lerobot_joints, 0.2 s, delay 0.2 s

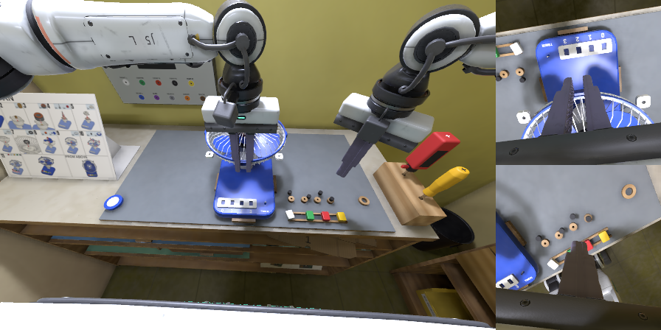R joints 130 47 -122 113 -66 79 95, 410 -219 177, 0 0 -100, -63 -78 0, 0. L joints 108 18 -94 98 -73 89 -101, 411 25 181, 0 0 -100, 0 100 0, 15. Torso joints 353. Camera 148 3 489, 65 3 -76, 4 -100 0
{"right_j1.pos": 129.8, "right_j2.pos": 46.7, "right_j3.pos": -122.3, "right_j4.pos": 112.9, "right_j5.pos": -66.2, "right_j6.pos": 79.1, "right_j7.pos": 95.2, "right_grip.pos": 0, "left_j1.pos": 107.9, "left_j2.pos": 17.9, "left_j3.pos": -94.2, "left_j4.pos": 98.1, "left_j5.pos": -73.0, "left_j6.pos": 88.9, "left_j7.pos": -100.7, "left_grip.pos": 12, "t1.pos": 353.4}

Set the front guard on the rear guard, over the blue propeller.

{"right_j1.pos": 129.7, "right_j2.pos": 46.7, "right_j3.pos": -122.3, "right_j4.pos": 112.9, "right_j5.pos": -66.2, "right_j6.pos": 79.1, "right_j7.pos": 95.2, "right_grip.pos": 0, "left_j1.pos": 107.8, "left_j2.pos": 17.9, "left_j3.pos": -94.2, "left_j4.pos": 98.2, "left_j5.pos": -73.1, "left_j6.pos": 88.9, "left_j7.pos": -101.1, "left_grip.pos": 23, "t1.pos": 353.4}
